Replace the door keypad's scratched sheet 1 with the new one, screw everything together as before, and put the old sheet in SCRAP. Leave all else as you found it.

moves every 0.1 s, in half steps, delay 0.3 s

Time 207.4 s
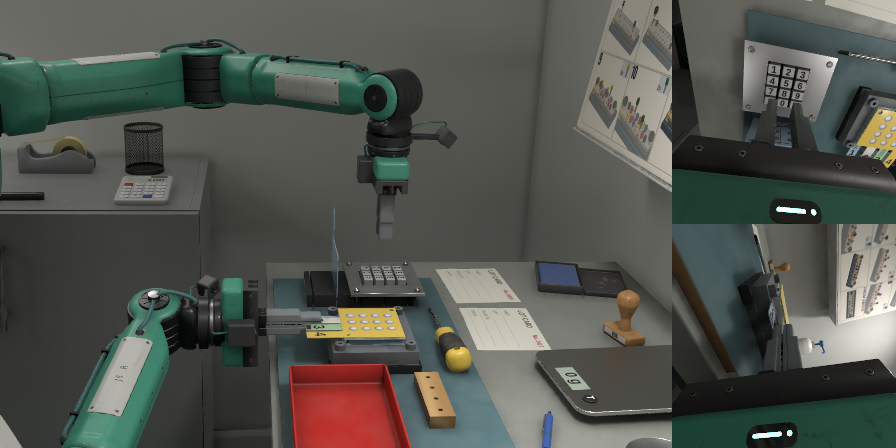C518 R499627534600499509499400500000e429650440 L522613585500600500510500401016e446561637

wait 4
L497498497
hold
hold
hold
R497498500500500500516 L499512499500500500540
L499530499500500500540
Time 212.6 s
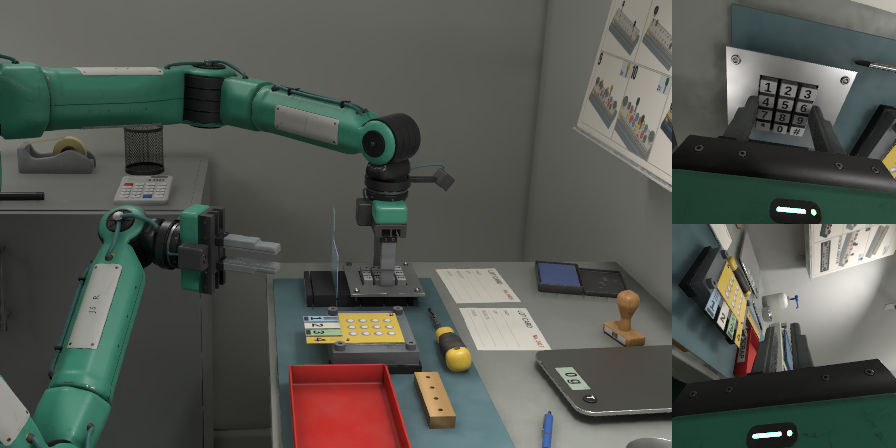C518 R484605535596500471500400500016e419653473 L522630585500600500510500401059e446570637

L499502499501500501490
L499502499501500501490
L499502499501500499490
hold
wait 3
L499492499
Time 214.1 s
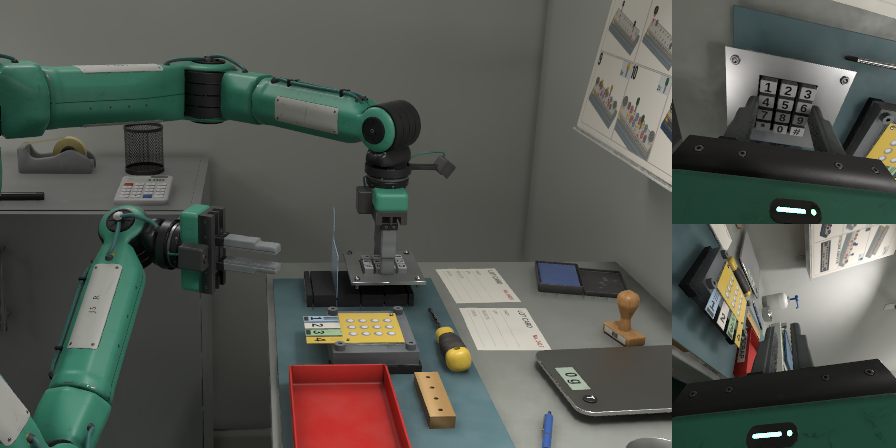C518 R484605535596500471500400500016e419653473 L522622582501600500511500401058e447567636

L505490414e537500441
L506494409e535502437
L506496409e535502434
L505496411e531500433
L498496415e527502440
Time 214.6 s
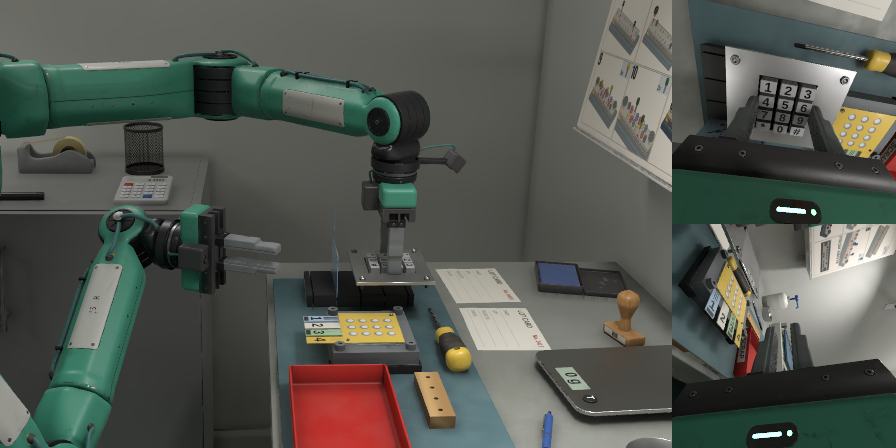C518 R484605535596500471500400500016e419653473 L524618563500600500511500401058e454564624

L485498423e521502451
L473500433e513502466
L465500444e508502477
L461504454e505506486
L464510463e505508486
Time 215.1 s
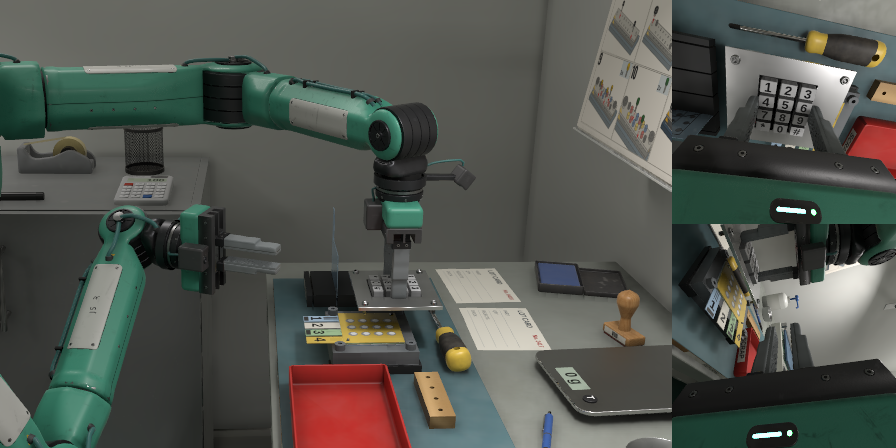C518 R484605535596500471500400500016e419653473 L522618542500600500511500401058e460564610

L477516475
L490518490
L496512499
hold
L499498499
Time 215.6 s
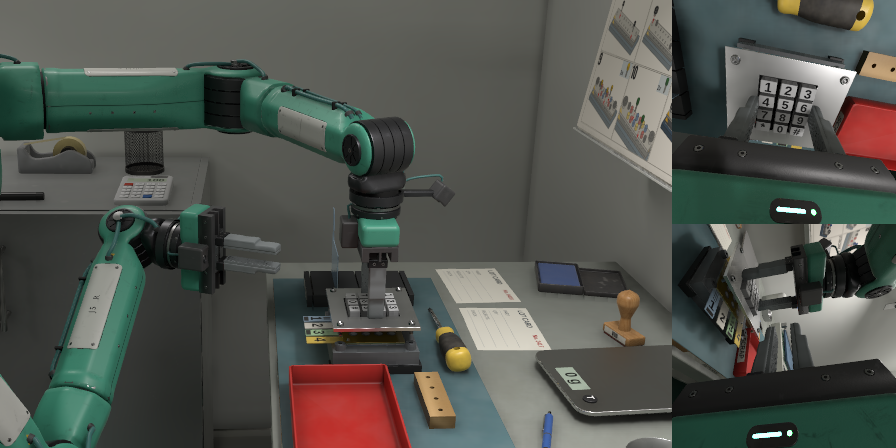C518 R484605535596500471500400500016e419653473 L516621534500600500510500401058e461565608

hold
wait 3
L500498500
hold
L499500499
hold
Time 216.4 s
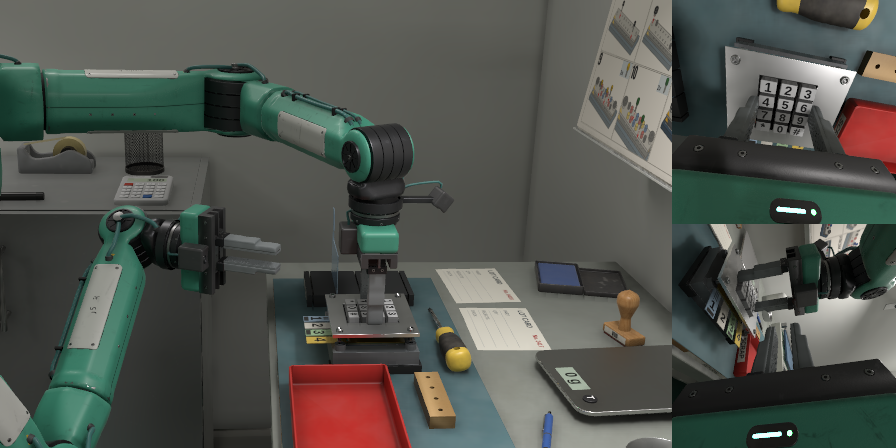C518 R484605535596500471500400500016e419653473 L516623534500600500510500401058e461567608

L499498499
hold
L499496499
hold
hold
L499498499
L499502499
L499504499
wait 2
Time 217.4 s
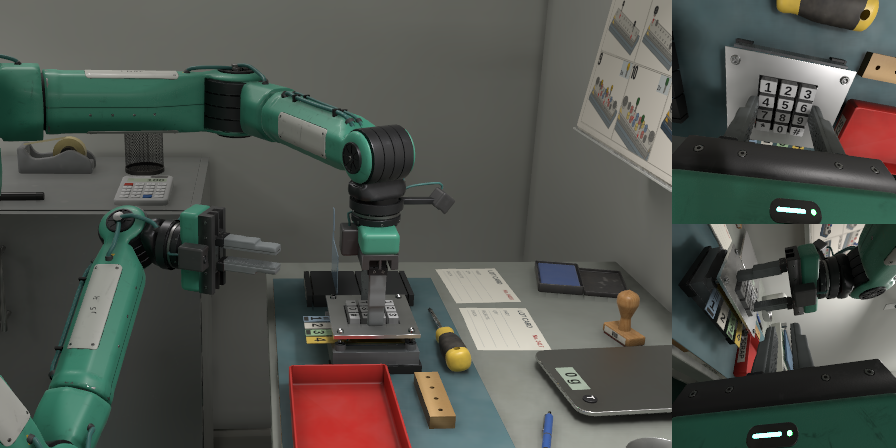C518 R484605535596500471500400500016e419653473 L516623534500600500510500401058e461567608

L497496500
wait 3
L499506499
L499512499
L499510499
hold
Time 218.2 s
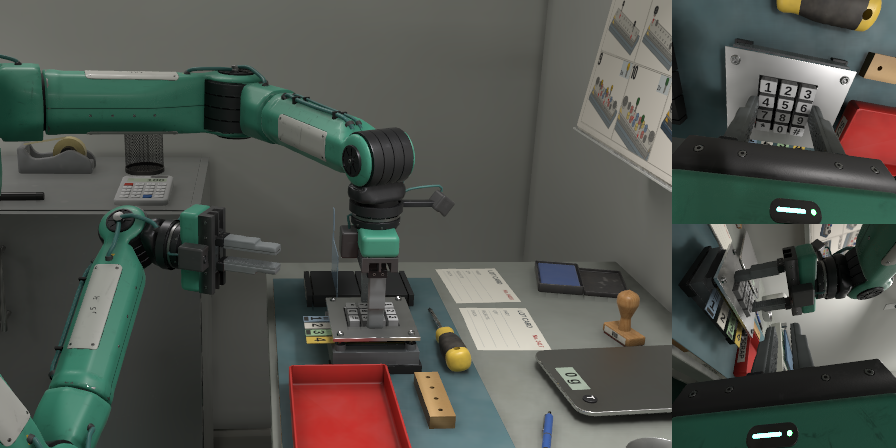C518 R484605535596500471500400500016e419653473 L516624534500600500510500401058e461568608

hold
R501492493500492494539 L500502500501500499512
R502486486500482486500
R506476473501468476500 L499502499
R510466463502454469500 L498498496501500501500
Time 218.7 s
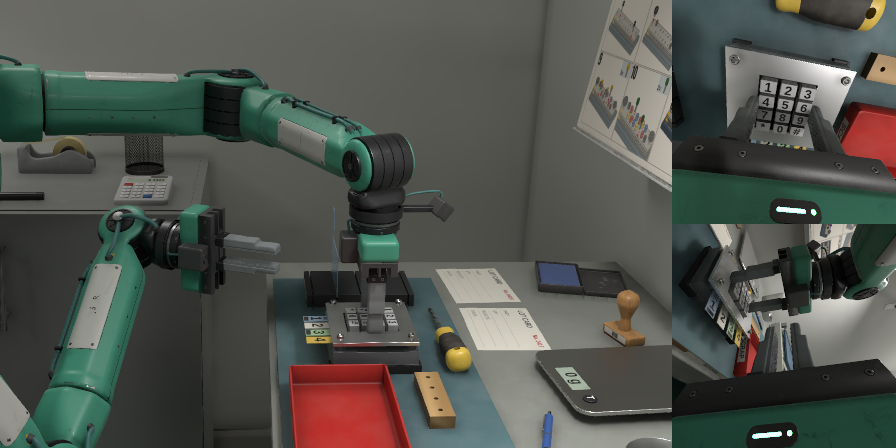C518 R484605535596499473499400500024e420653471 L516626534500600500510500401061e461569608

R513456454501442465500 L498484496
R514450450501434465500e547444294 L500464497
R519444446499428472500e549410281 L503442500501508499500
R524442446498426484500e539382288 L509436503500520500500
R536442448503428506500e530368318 L517452505500538500500
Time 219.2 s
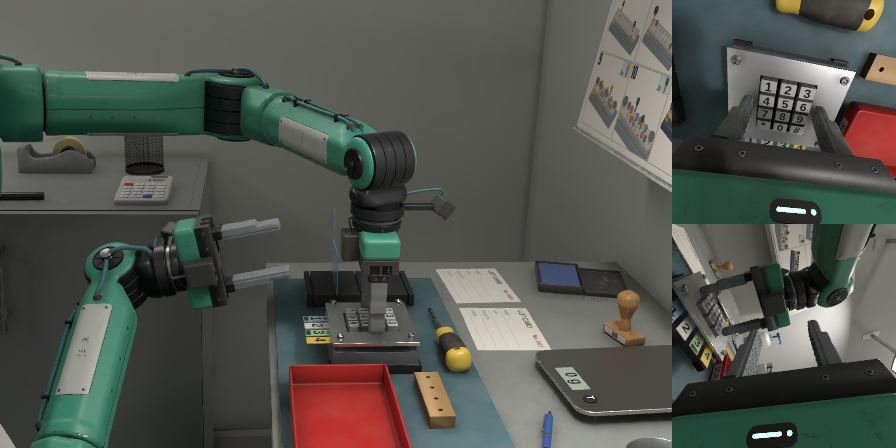C518 R487597527597475509476403495055e425652444 L516624534500600500510500401070e461568608

R547442451512434528500e523362354 L528476508500554500500
R553444459521450548500e526374400 L534494511501564501500
R554450469527466562500e531388438 L536500512501566501500
R553460479528480569500 L537504513500566500500
R552466486530490573500 L537504513499568501500
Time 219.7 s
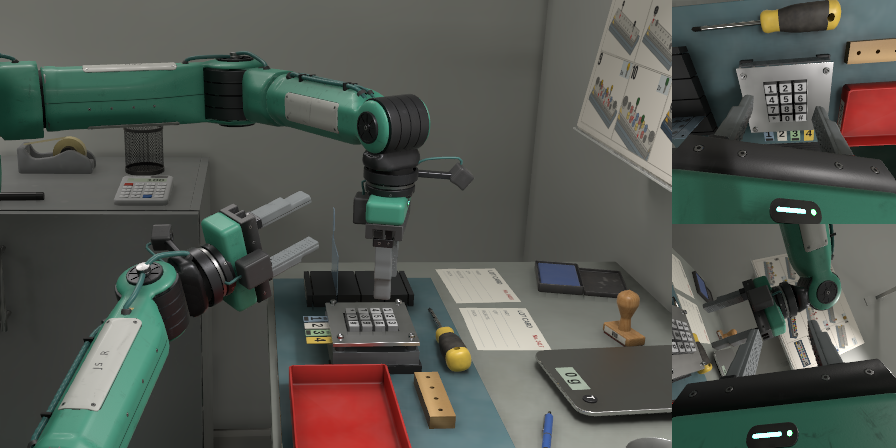C518 R496583513575474561488404474055e435623395 L521613535500600500479500402070e461562606

R549472492530500573500 L537504510499568501500
R547476495527506573500 L537504510500568500500
R545480499526510574500 L536504512500568500500
R542480502523512574500 L534502511500568500500
R540482505520514574500e546446533 L533502509500564500500e503494467
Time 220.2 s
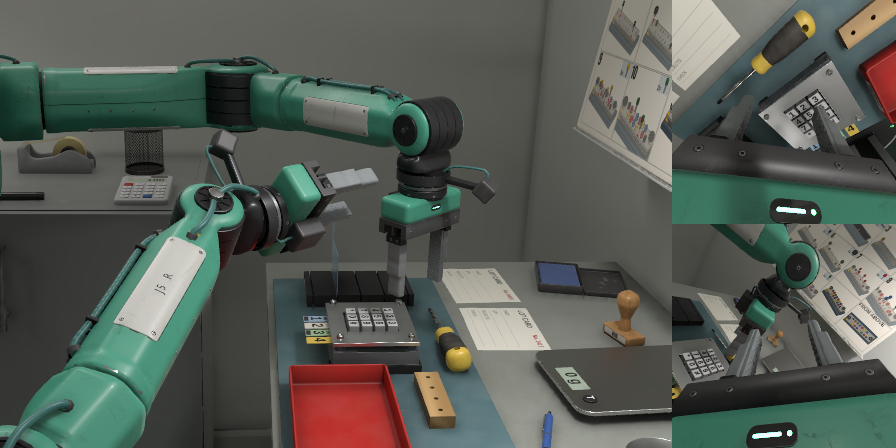C518 R512572508574506567552432448055e446596387 L532615538500600500423500436070e463563599

R537484505517516575500e546446539 L530502509500556500500e503492467
R533486506516516576500e545452543 L521500509500542500500
R530486506516516576500e544458550 L514500505500528500500
R527486509514516575500e542462554 L506498503500514497500
R524486509513514576500
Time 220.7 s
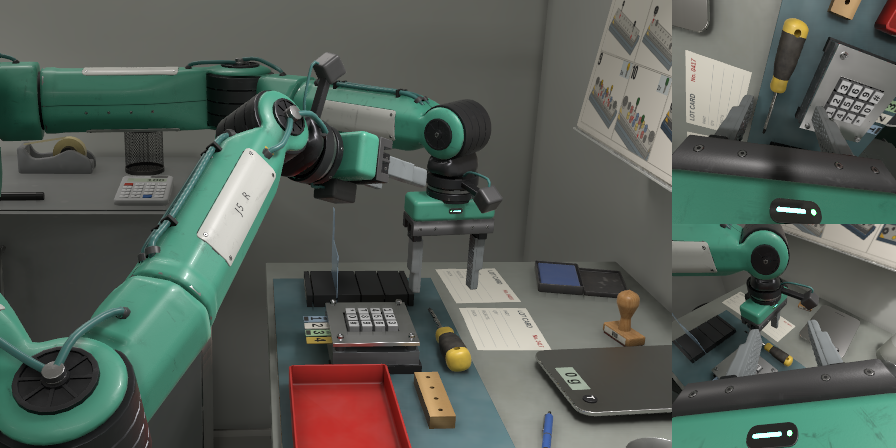C518 R522568508568539562572482433055e455584393 L540616540499600500402500481070e464563594

R522486512513514576500 L497498503
R520486514513512576500 L497498503500500500500
R519486512513512576500
R519484512513512576500
R516484512513510568500
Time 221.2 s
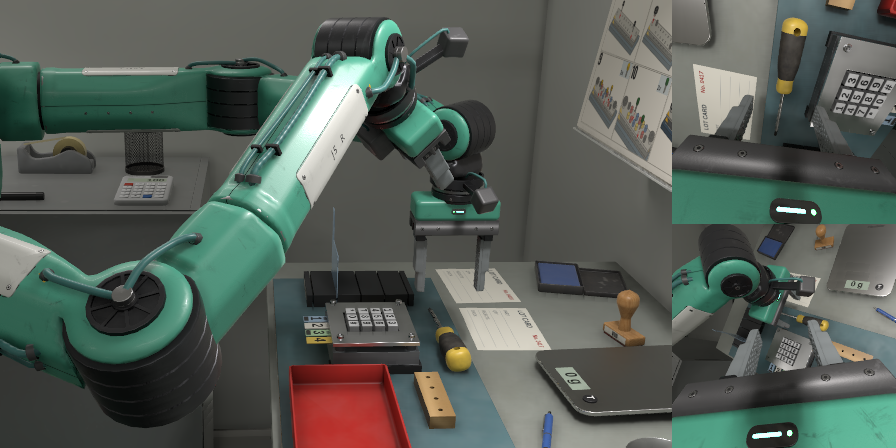C518 R530565511533570563551543426055e467573410 L542616540500600501400501490070e464563592

R512484511510508556500
R509486508507506542500
R504490507503506528500
R500494503502504513500
hold
